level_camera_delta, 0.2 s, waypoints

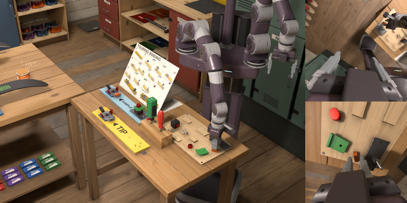R 322 1306 1591, 0 100 0, 44 0 90, 24. L 600 918 1651, 0 100 0, -92 0 39, 94. Base. Camera 1346, 0 55 84, 100 0 0

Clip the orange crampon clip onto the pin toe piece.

R499515498500501500496 L500500500
